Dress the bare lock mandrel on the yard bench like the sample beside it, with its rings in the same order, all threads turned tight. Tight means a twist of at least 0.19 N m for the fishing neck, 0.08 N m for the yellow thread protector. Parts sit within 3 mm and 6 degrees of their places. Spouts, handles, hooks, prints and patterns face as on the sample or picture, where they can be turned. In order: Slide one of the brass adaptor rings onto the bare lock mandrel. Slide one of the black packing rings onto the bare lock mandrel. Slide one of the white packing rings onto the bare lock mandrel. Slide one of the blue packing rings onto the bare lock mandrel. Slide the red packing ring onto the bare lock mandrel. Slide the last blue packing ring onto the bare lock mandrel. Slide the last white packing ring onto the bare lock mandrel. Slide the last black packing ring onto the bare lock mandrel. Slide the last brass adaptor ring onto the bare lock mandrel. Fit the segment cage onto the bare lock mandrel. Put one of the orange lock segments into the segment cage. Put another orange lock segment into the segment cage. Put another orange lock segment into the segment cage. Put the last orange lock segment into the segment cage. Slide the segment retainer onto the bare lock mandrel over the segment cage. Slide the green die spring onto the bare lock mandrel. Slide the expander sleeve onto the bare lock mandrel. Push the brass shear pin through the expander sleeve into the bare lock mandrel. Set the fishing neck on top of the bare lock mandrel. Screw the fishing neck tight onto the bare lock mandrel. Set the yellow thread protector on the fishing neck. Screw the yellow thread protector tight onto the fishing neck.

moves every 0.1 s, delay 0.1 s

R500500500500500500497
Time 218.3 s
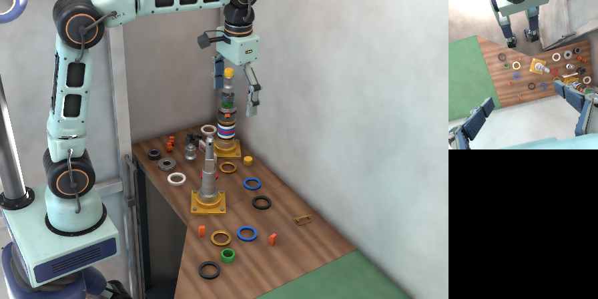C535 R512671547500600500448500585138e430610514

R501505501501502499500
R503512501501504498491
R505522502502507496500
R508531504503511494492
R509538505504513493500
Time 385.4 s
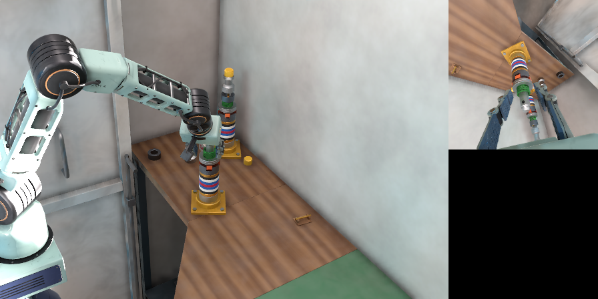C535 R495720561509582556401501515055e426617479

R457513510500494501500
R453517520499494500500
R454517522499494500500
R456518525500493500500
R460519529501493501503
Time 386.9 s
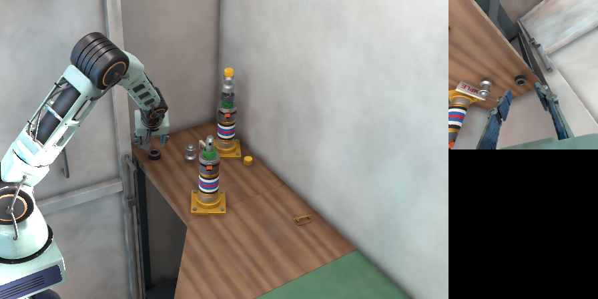C535 R451748613490582556402500482058e441631512

R500517531
R501512521
R502506509
hold
R501499500
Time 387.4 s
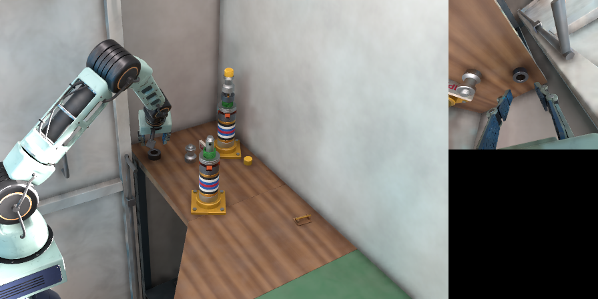C535 R451757628489582556402500480058e444640526

hold
hold
R500507500
R499514500500500501500
R499519501
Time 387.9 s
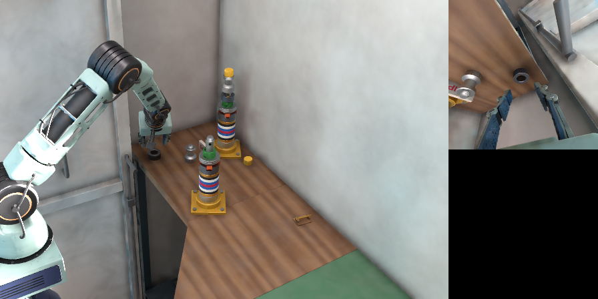C535 R451759628489582556402501480058e444641526

R500520500500500500495
R500518500
R500513500
R500506500
R500501500
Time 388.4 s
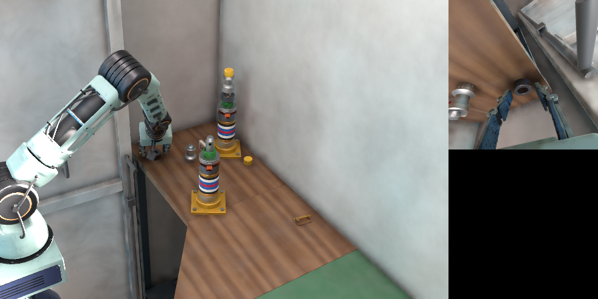C535 R451767628489582556402500480058e449647528

hold
R500500500500500500477
hold
hold
hold
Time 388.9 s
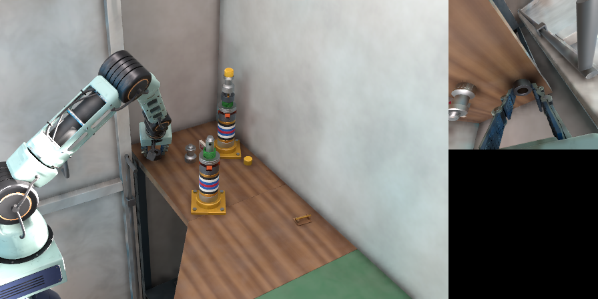C535 R451768628489582556402500480043e449647528

hold
hold
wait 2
R501491499
R503481496
R509470490
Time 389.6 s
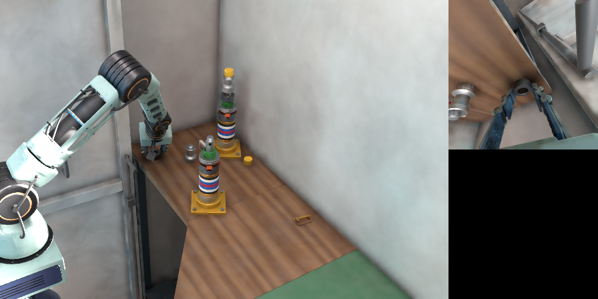C535 R451766628489582556402500480043e449646528

R515464483
R519462478
R521462476
R523464474e492479472
R524465472
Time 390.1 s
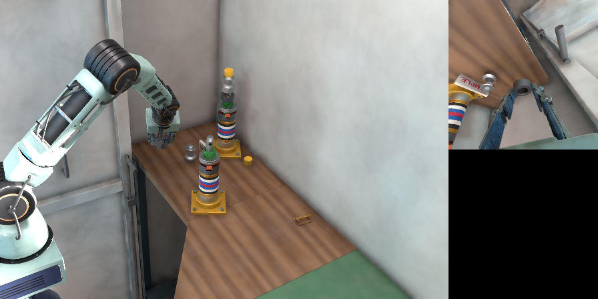C535 R459747618489582556402500480043e445634514

R525465472
R524466472
R525466472
R525466472
R525466472
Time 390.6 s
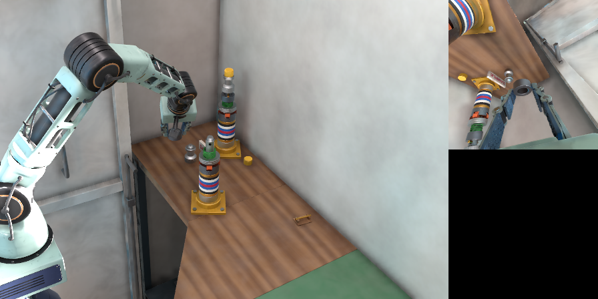C535 R472728602489582556402500480043e438625500

R525466472
R525466472
R525466472
R526466472
R526468471
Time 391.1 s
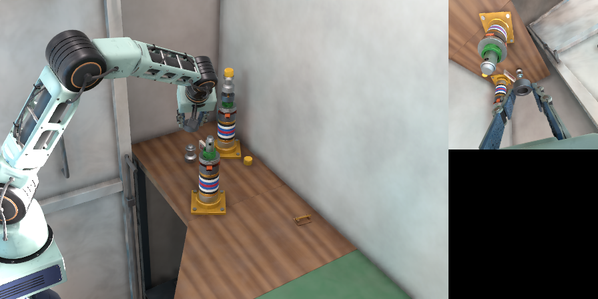C535 R485709586489582556402500480043e433620491

R526473470
R524480472
R517495481
R509507491
R504507497
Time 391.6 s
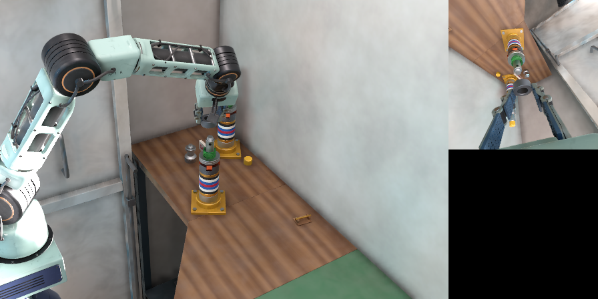C535 R497697570489582556402500480043e433620486

R501502499
hold
hold
hold
hold
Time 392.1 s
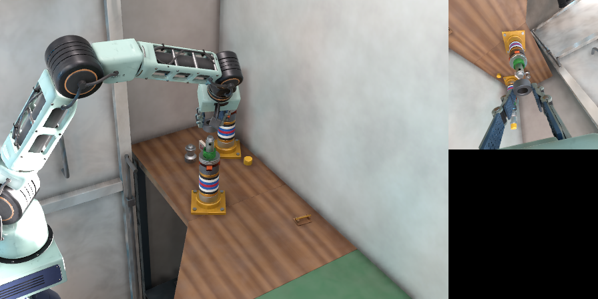C535 R498699570489582556402500480043e434620485

hold
R499509500
R499517500
R499520500
R500518500
R500516500
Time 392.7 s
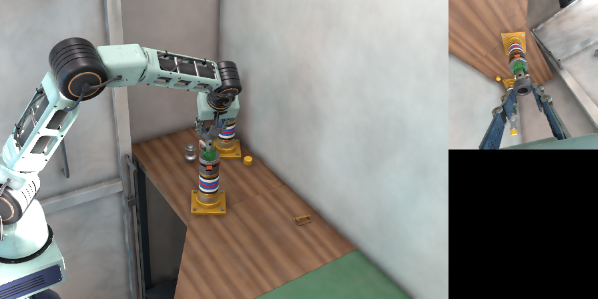C535 R498706570489582556402500480043e435622485

R500515499
R500516499
R500516500
R500514500
R499511500
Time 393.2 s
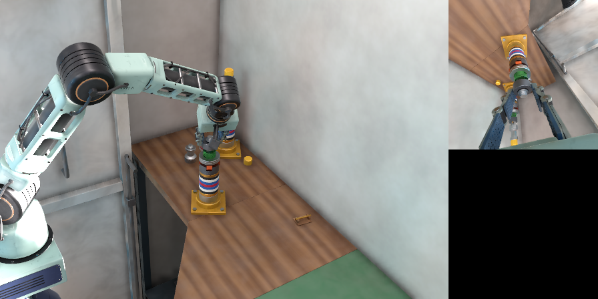C535 R498715570489582556402500480043e439624485

hold
hold
R500501500499500500500
hold
hold
R500500500500500500500
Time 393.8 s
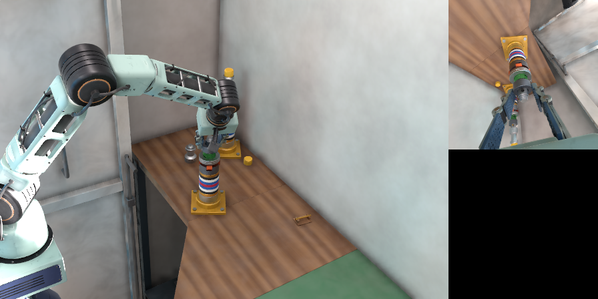C535 R498717570489582556402500480043e440624485

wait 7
R500500500500500500510
R500500500500500500507
hold
R500501500
R500500500500500500504
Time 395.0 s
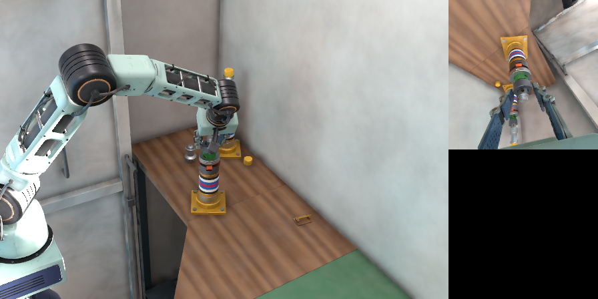C535 R498717570489582556402500480050e440624485

hold
R500499500
R500499499
R501498497500500500503
R503496489
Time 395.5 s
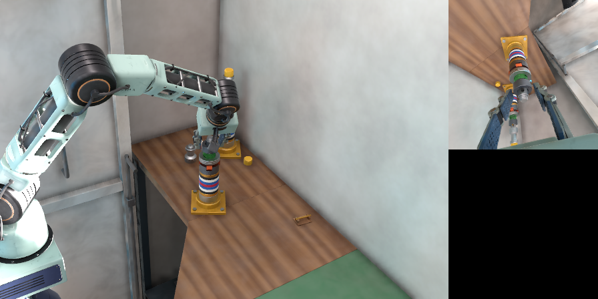C535 R498717569489582556402500480055e439624485

R506494479500501500503
R510493470499503500500
R516496468498506500493
R526507478497515500500
R534518490496525500487
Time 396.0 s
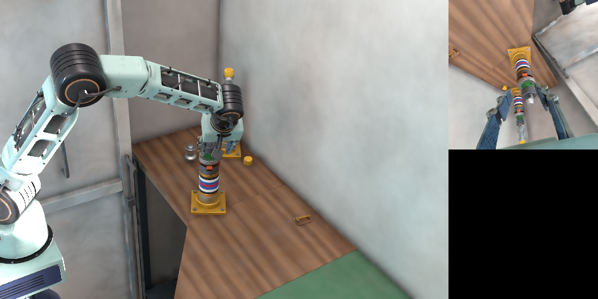C535 R502714557492583555401500485059e436622481

R537524497494529500500
R536525500494529500492
R536525501494529501500
R537525501495530501491
R539526501495530502500
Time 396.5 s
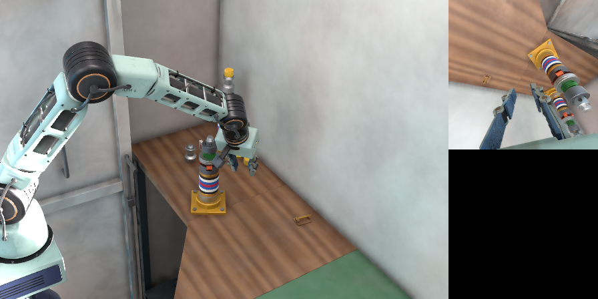C535 R523728554518588543409499541037e440625488

R540527501495530502492
R541528501495528502500
R543528501496527503495
R544529501497524503500
R543529502497520502500
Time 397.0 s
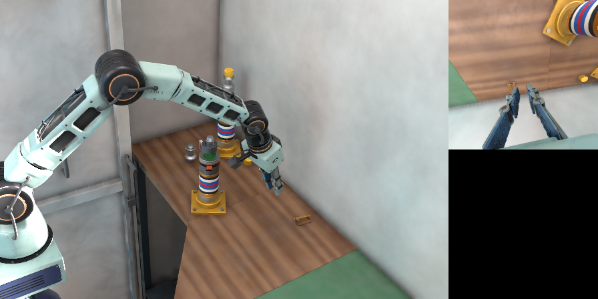C535 R546743553530593523442499581021e450637507

R540527502498516501500
R536524502499511500497
R528519501500506500500
R518512501500503500500
R509505500
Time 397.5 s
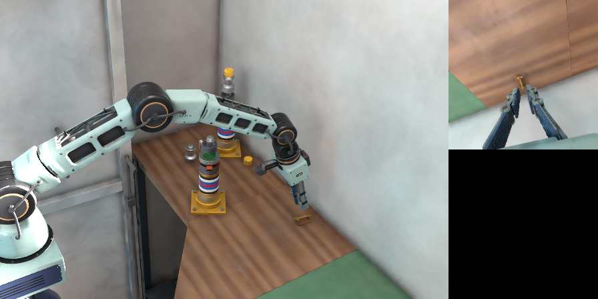C535 R565755553531594514461499592018e463660517

hold
R500500500
hold
hold
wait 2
R501507500
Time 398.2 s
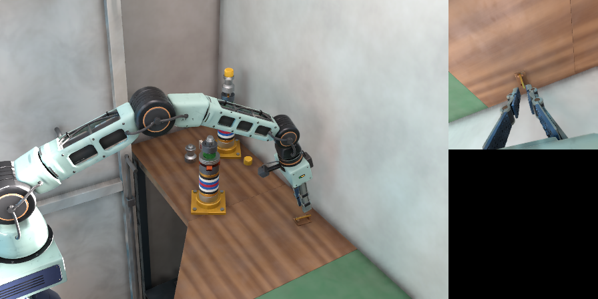C535 R566756553531594513462500592018e465663518

R502514501
R502520501
R501522501500500499497
R501518500
R500513500
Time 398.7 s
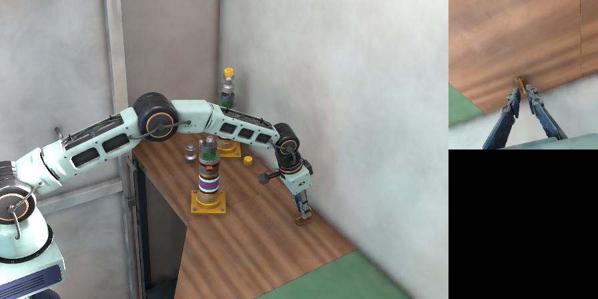C535 R567762554531594513462500592018e466667518

R500506500
R500502500
hold
R500500500500500500485
hold
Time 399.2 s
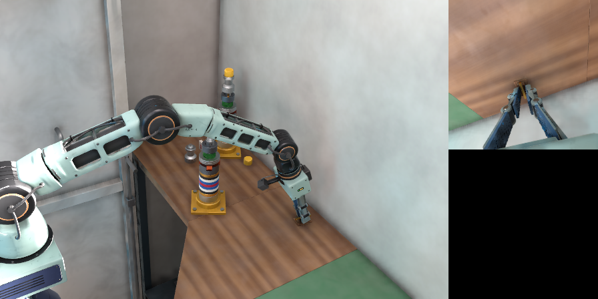C535 R567767554532594513462500592015e467669518

hold
hold
hold
hold
hold
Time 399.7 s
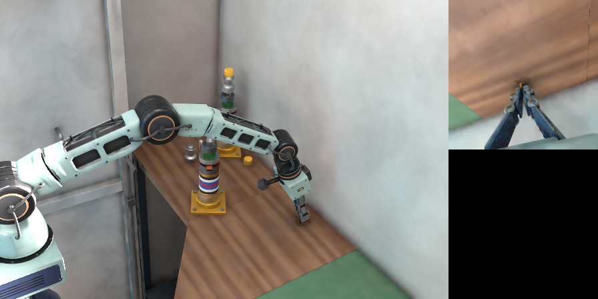C535 R567767554532594513462500592004e467669518

hold
R498490500500498500500
R493479500500495500500
R483467499500489500500
R473462500500483501500
R466460500500479501500
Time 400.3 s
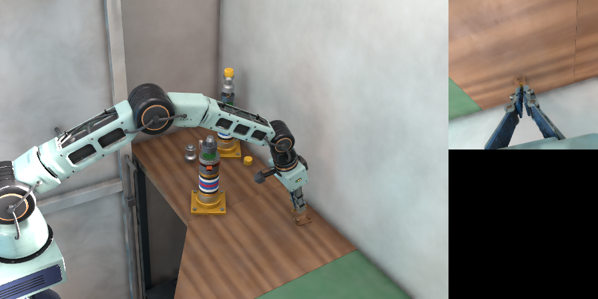C535 R562757554531594517451500587004e464660516

R461462499500477501500
R458463499500475501500
R457464499500475501500
R457465499500475501500
R457465500500474501500
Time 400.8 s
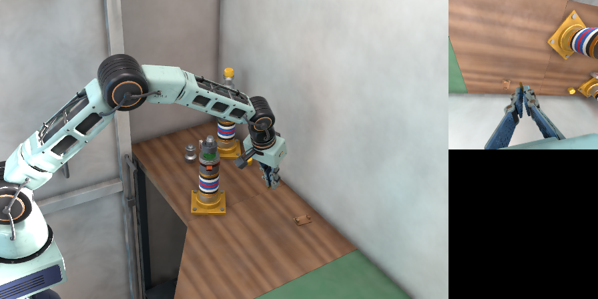C535 R542738554522594528421501561004e452637503

R457465499500473501500
R457465499500474502500
R458466499500475502500
R462469499499477501500
R470476499500482501500
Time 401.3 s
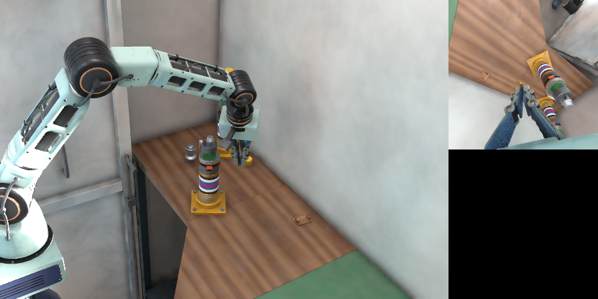C535 R517717554505594534401501513004e440625493

R480484500500488501500
R491492500500494501500
hold
hold
hold
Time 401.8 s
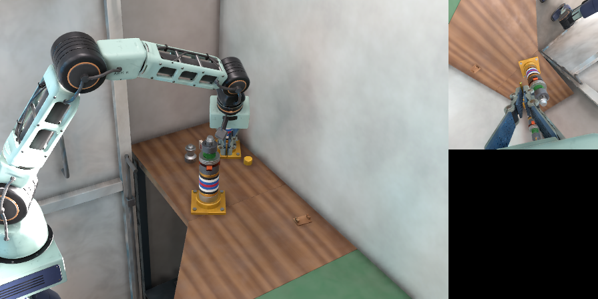C535 R509711554500594535400500497004e434621491

hold
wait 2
R491502501
R482505502
R477506504499500500500
R476506505
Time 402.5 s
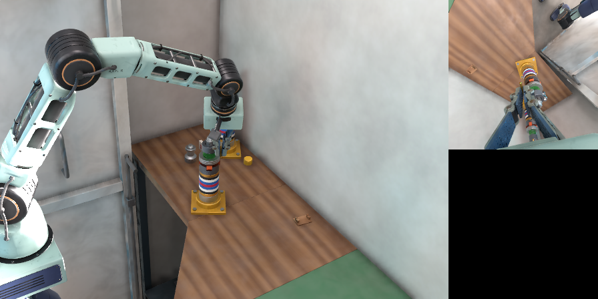C535 R505712555500594535400500498004e432620491

R483504509
R492501511
R498501507500500501500
hold
hold
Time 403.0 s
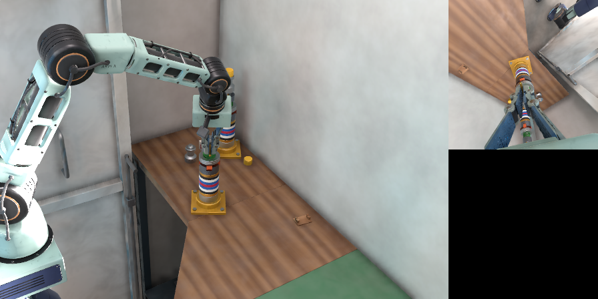C535 R498714559499594534400500498004e428618493

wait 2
R500499501
hold
R500499502
R500500504
R500500504
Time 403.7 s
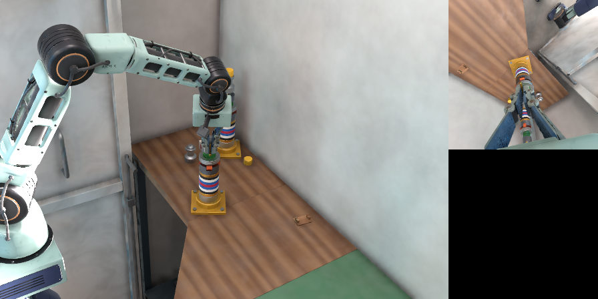C535 R498714560499594534400500498004e429618493

R500500505
R500500506
R500500500
hold
hold
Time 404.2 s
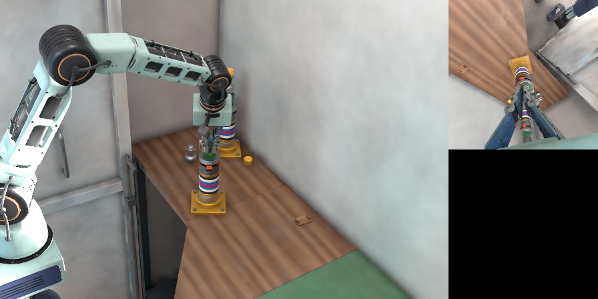C535 R498714560499594533400499498004e429618493

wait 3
R500501501
R500501502
hold
hold
R500499500
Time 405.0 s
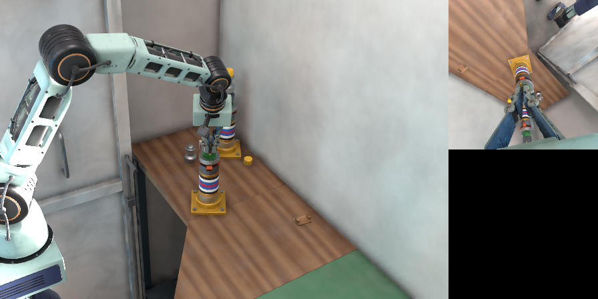C535 R498714561499594534400500498004e429618493

R500499501
R500499502500500499500
R500500502
hold
R500500501
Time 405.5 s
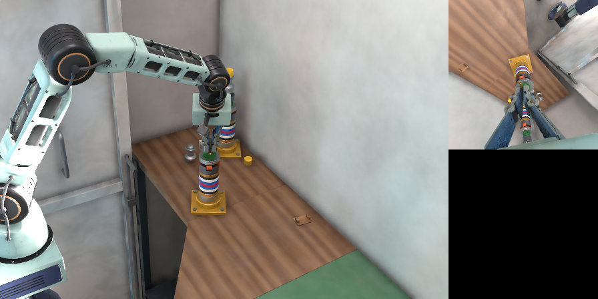C535 R498714561500594534400500498004e429618494

R500499501
R500499502
R500499503
hold
hold
R500500501
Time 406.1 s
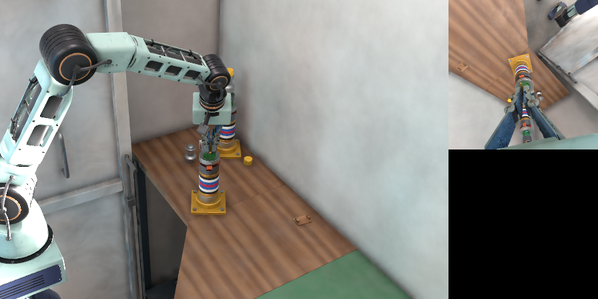C535 R498714562500594534400500498004e429618494

hold
R500499501
R500499501
R500499502
R500499502
R500499502
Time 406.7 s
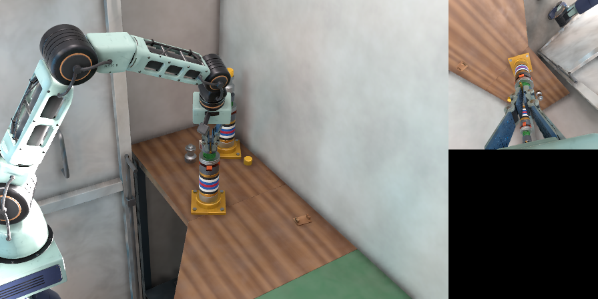C535 R498714563500594534400500498004e429619494

hold
hold
R500499501
R500499502
hold
hold
R500500502
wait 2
R499500502501500501500
hold
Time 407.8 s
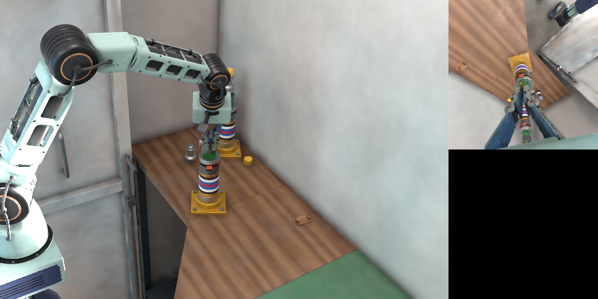C535 R498714563500594533400500498004e430619494

R500500502
hold
R498500502
hold
R499499502
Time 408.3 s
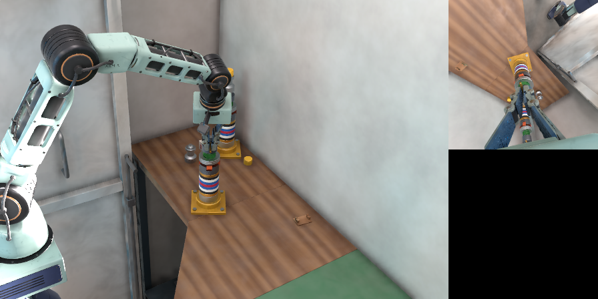C535 R498714563499594534400500498004e430619494

hold
hold
R500499503
hold
R501499502
R500500502
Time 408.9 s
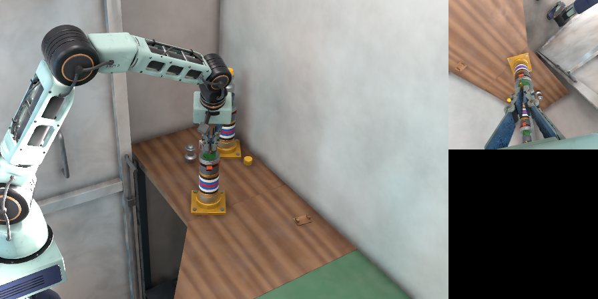C535 R498714563499594534400499498004e430619494

R500501502
hold
R499501502
hold
R498502502
R497501502
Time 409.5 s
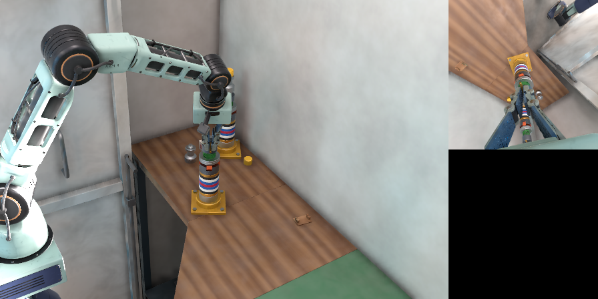C535 R498714563499594534400500498004e430619494

R497500502
hold
R497499502
R497498502
R498498502
R499497502
R500496503
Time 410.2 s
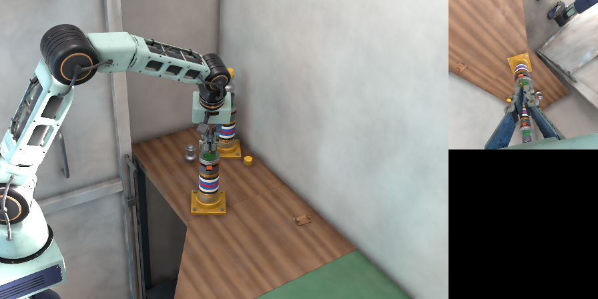C535 R498714563499594534400500498004e429619494

hold
R500496502
R500497502
R500499502
R500500503
R500501502
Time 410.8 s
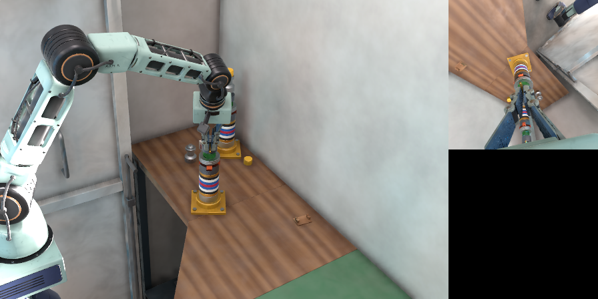C535 R498714563499594534400499498004e430619494

hold
R500501502500500501500
hold
hold
hold
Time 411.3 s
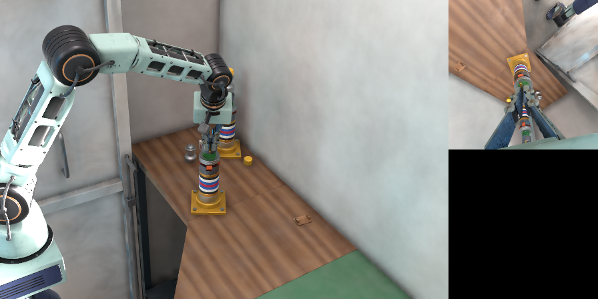C535 R498714563498594534400498498004e430619494

R500502502
R501502502
R501503502
R501503502
R501504502
R500504502
R499504502
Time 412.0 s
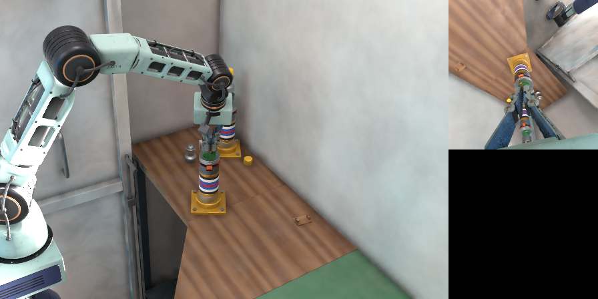C535 R498715563498594534400499498004e431619494

R499505502
R499506502
hold
R498504502
R498503502500500501500
R498502501
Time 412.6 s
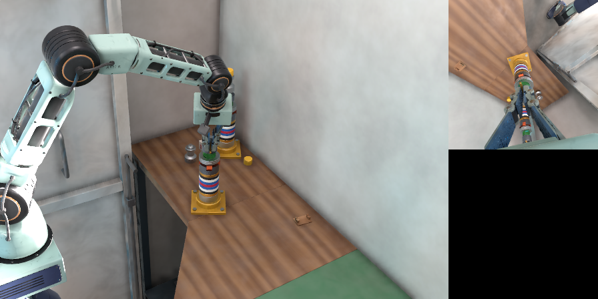C535 R498715563498594534400499498004e430619494

R498501500
R499500499
R499499498
R500499499
R500500501
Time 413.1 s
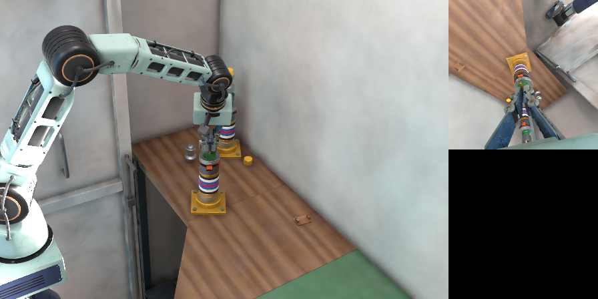C535 R498714563497594535400498498004e430619494

R500500503
R500500503
R500500503
hold
hold
R499500502
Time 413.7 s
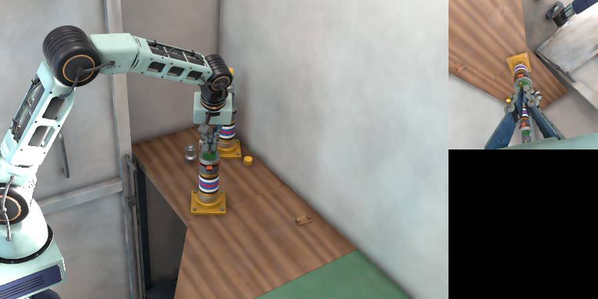C535 R498714563497594534400498498004e431619494

R498501502
R498500503
R497500503
R496500502
R495499502
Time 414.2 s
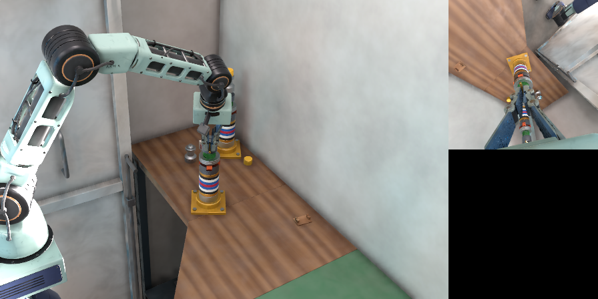C535 R498714563498594534400498498004e430619494

R494499502
R493498503
R495498503
R496499504500499500500
R497500504
